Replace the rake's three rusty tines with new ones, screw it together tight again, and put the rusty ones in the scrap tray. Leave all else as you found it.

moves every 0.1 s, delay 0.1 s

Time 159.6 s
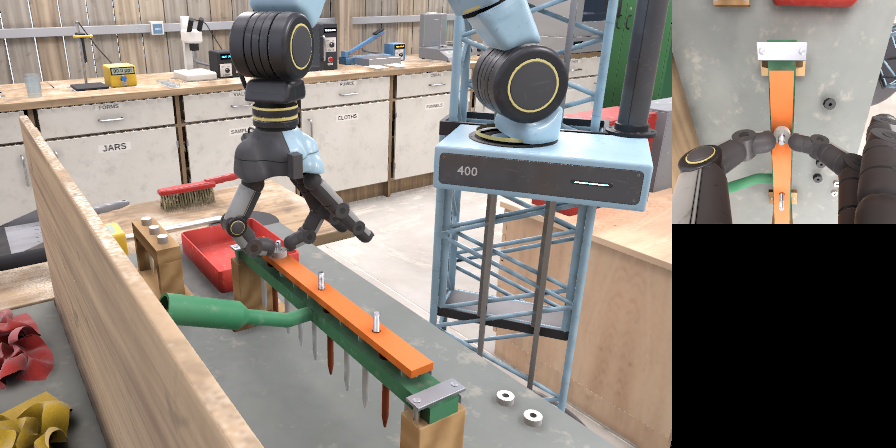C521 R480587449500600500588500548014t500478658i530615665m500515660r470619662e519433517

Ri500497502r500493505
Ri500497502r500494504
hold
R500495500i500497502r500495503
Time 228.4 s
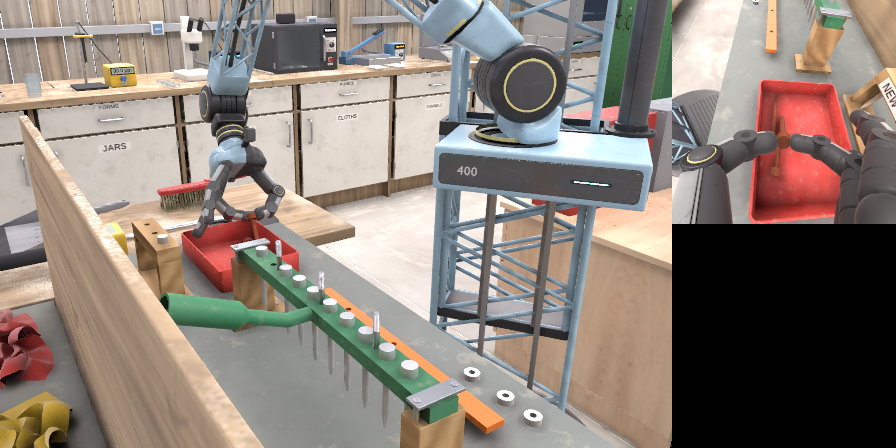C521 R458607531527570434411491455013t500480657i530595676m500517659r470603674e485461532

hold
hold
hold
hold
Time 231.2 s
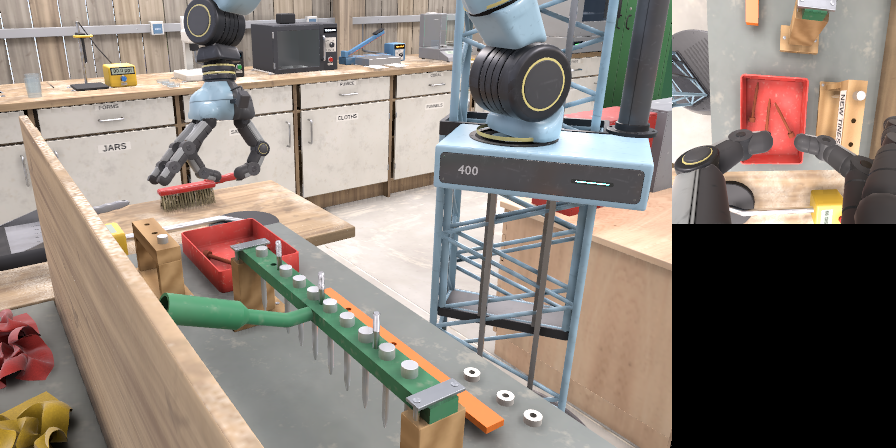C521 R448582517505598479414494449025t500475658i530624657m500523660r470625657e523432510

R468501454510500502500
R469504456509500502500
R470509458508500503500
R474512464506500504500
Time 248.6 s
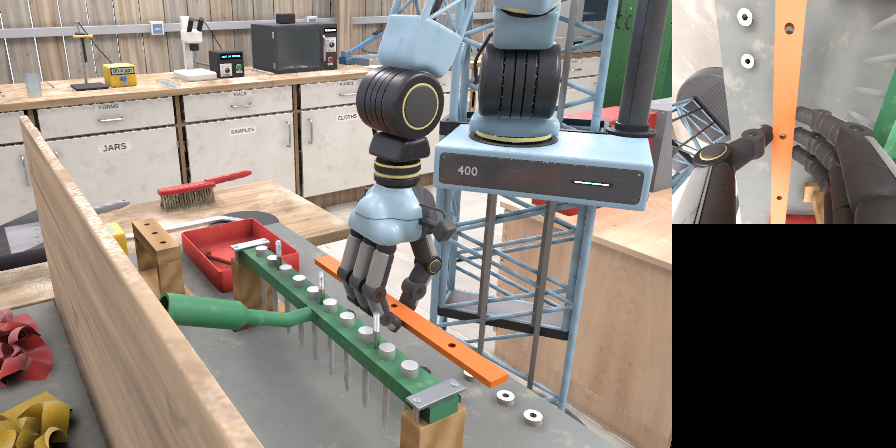C521 R519601438500600500414500448023t500475675i530521678m500521678r470521678e564430473

R497448498
R488451493
R478458486
R466473479
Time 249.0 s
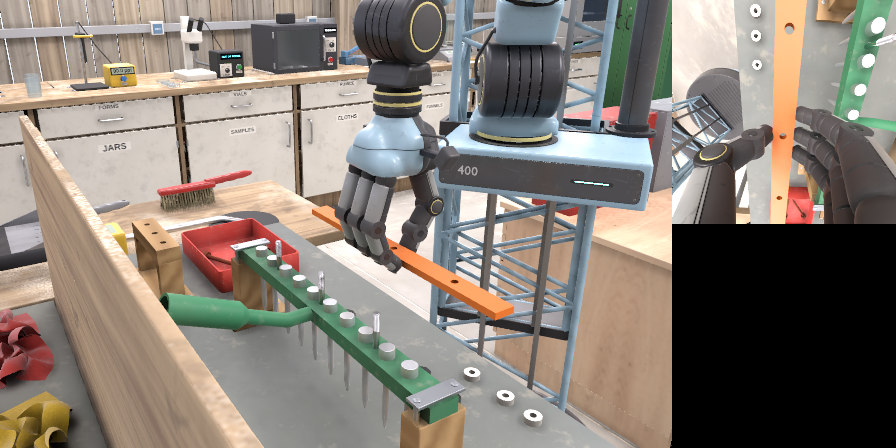C521 R517579437500600499414499448023t500475675i530521678m500521678r470521678e572422490

R459488474
R458501473
R462508476e484517464
R474513484
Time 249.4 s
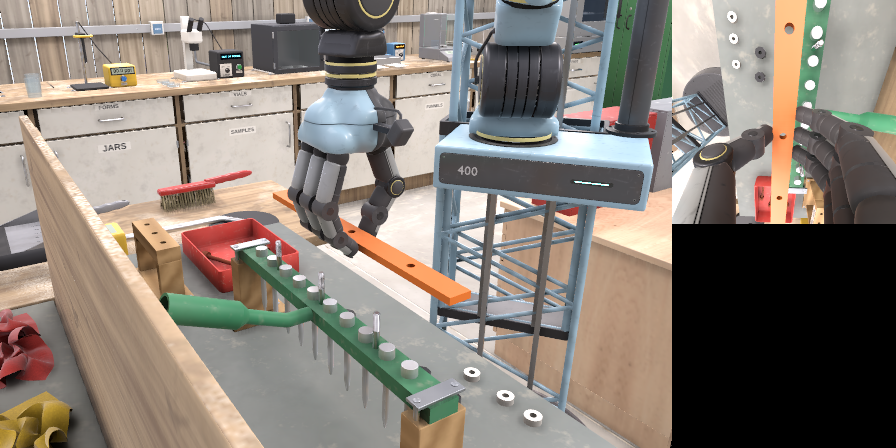C521 R502572428500600500414500448023t500475675i530521678m500521678r470521678e568425483

R486514491
R495509497
R499503500
hold
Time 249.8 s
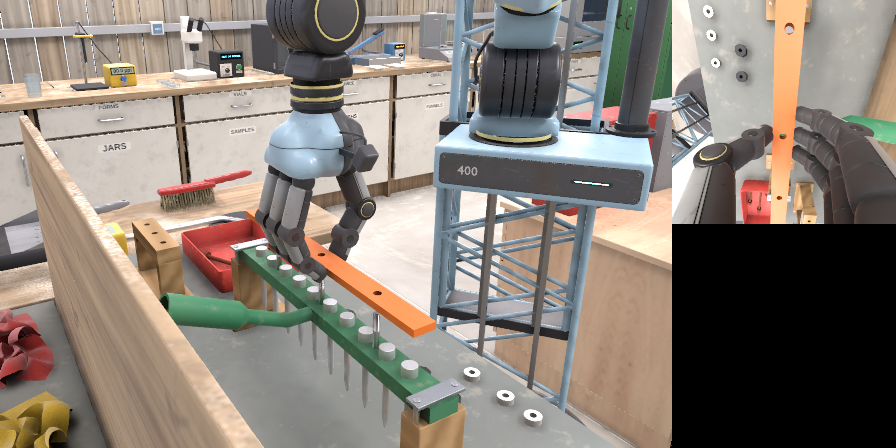C521 R494577423500600500414500448023t500475675i530521678m500521678r470521678e563430474

hold
hold
R500502500
R500504500
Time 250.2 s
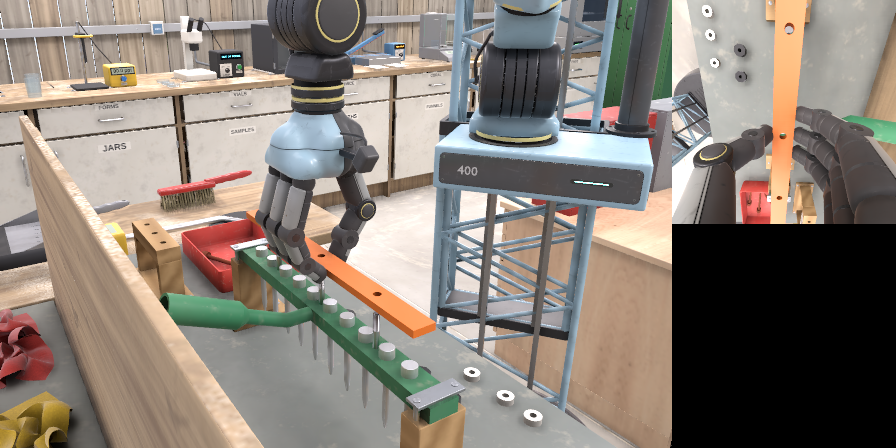C521 R494577423500600500414500448023t500475675i530521678m500521678r470521678e563430474

R500505500
R500505500
R500505501
R500505500
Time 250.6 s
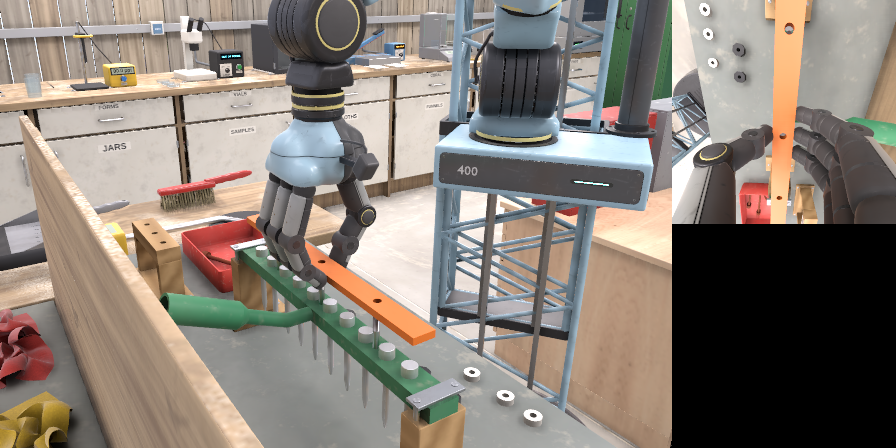C521 R494580423500600500414500448023t500475675i530521678m500521678r470521678e563431473

R500505500
R500505500
R500505500
R500505500
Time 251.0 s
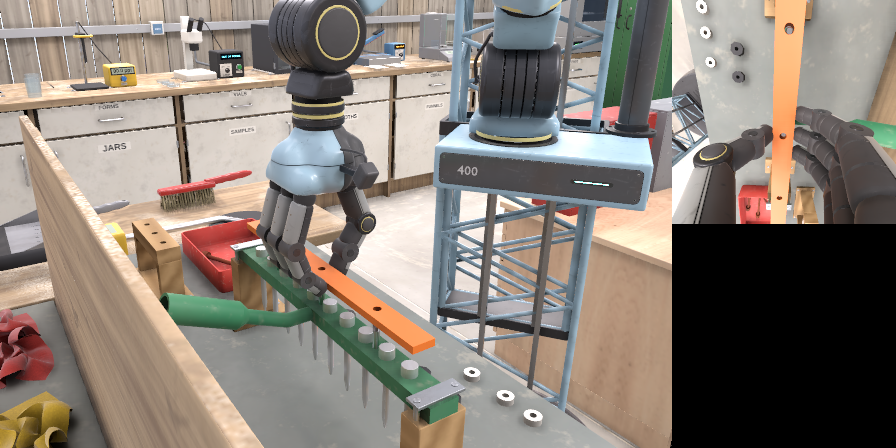C521 R494582423500600500414500448023t500475675i530521678m500521678r470521678e562432472

R500505500
R500505500
R500505500
R500505500
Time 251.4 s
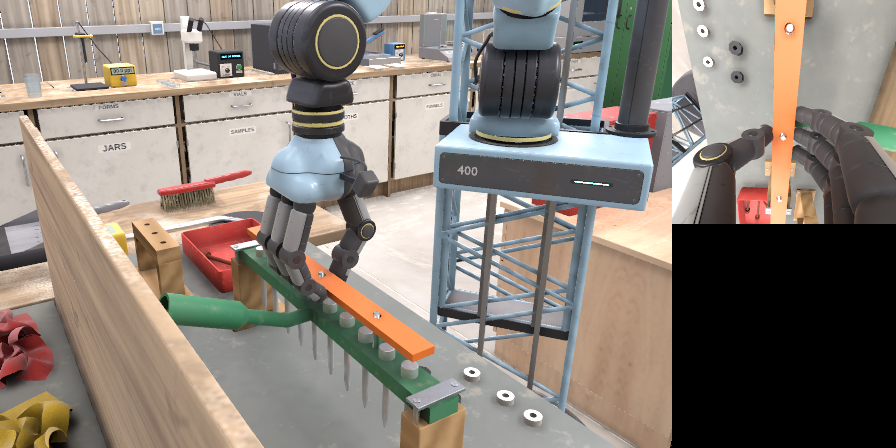C521 R494584423500600500414500448023t500475675i530521678m500521678r470521678e561432470

R500505500
R500505501
R500505501
R500505500t500516495m500490496
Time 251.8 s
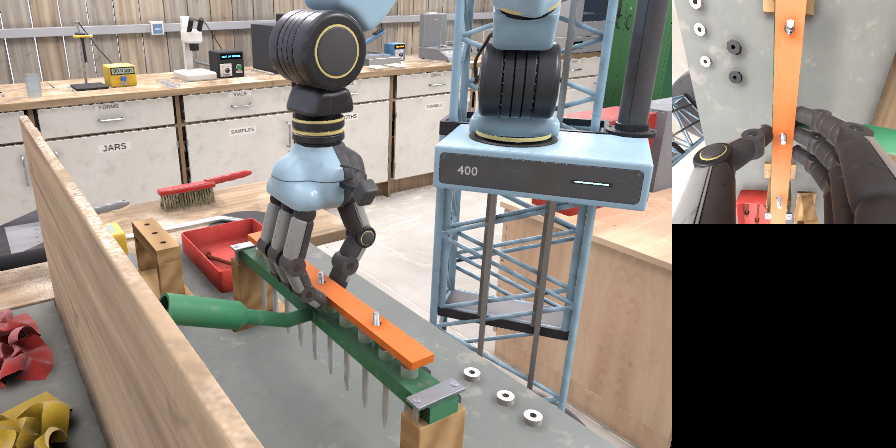C521 R494587423500600500414500448023t500475675i530521678m500521678r470521678e560433469

R500505500
R500504500
R500503500
R500501500
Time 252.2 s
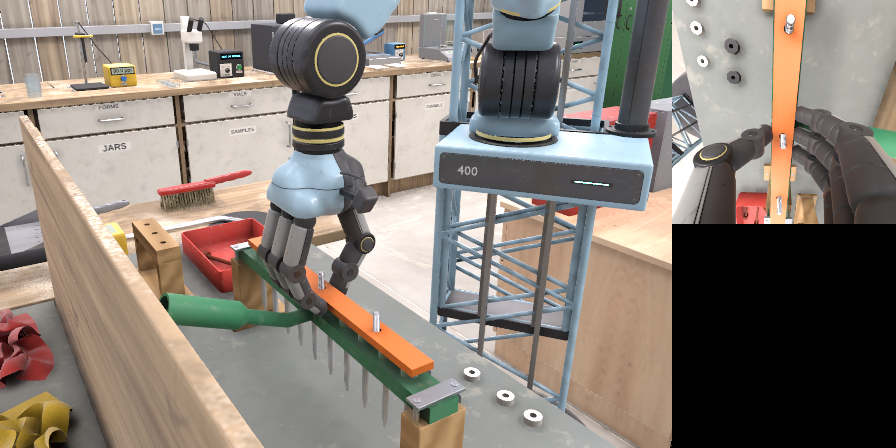C521 R494589423500600500414500448023t500475676i530521678m500520678r470520678e560434468

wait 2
Rt500512496i500493498m500493498r500493498
Rt500504499i500498499m500498499r500498499
Rt500499500i500501500m500501500r500501500
hold
Rt500499500i500501500m500501500r500501500
Ri500501500r500501500
Rt500497500i500503500m500503500r500503500
Rt500493500i500508500m500507500r500508500
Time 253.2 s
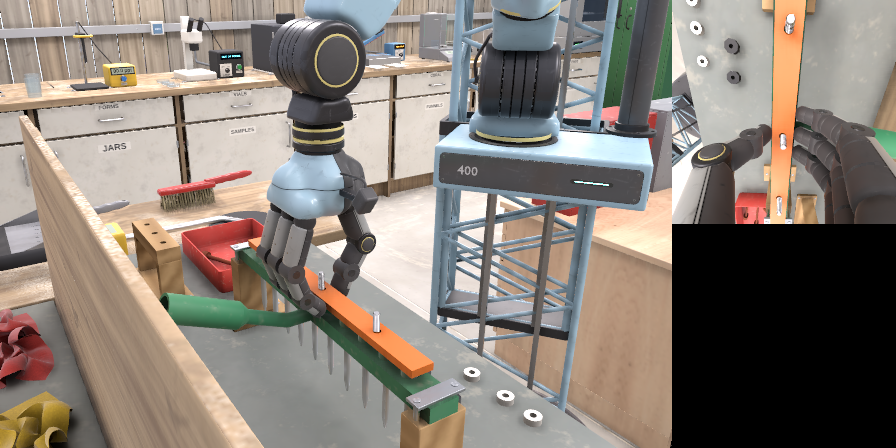C521 R494589423500600500414500448027t500472676i530523678m500523678r470523678e559434468

Rt500492500i500508500m500508500r500508500
Rt500496500r500506500
Rr500503500
hold
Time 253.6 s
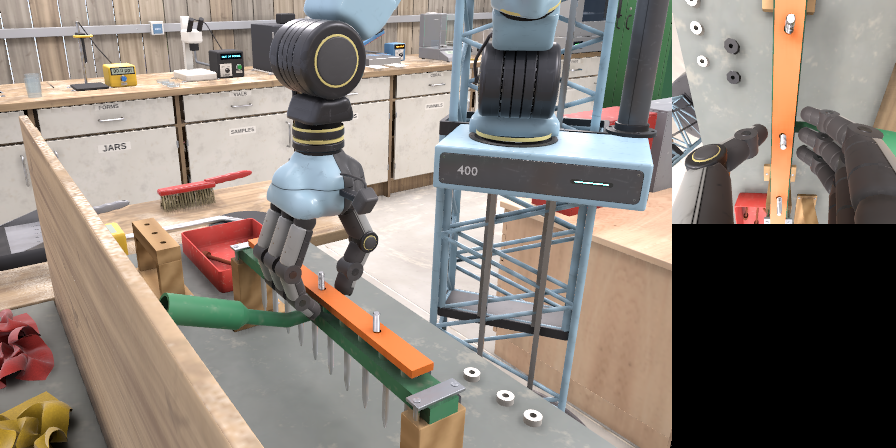C521 R494589423500600500414500448042t500466676i530531678m500531678r470531678e559434468

R500499500m500501500
R500491500
R500481500
R500470501
R500464501
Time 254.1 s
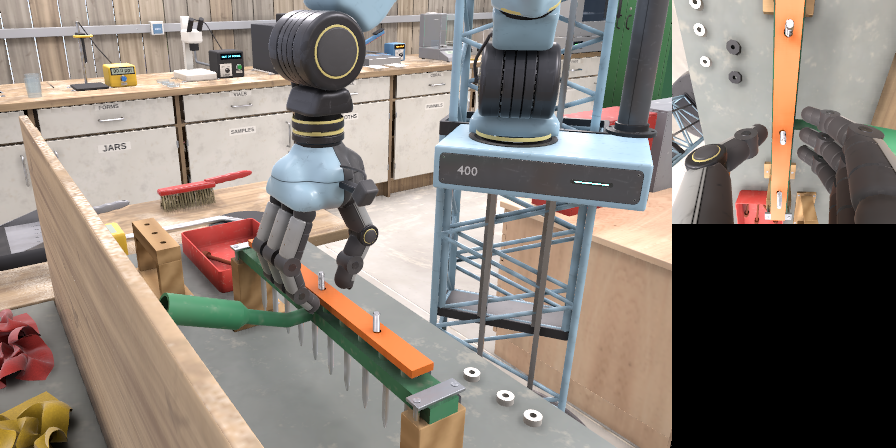C521 R494585423500600500414500448042t500466676i530531678m500531678r470531678e561433470

R500468500
R500478500
R500489500
hold
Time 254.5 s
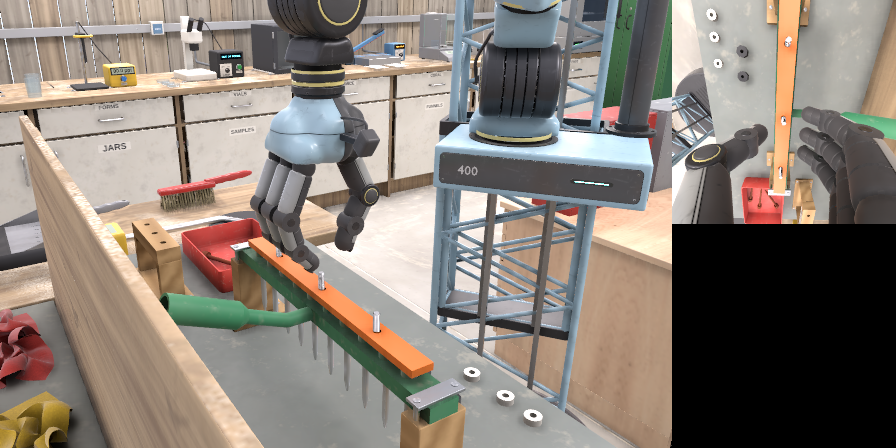C521 R494572423500600500414500448042t500466676i530531678m500531678r470531678e564428477

hold
hold
Rt500498501i500505501m500503501r500505501
Rt500483505i500520503m500517504r500520503
Rt500462505i500557499m500538504r500561498
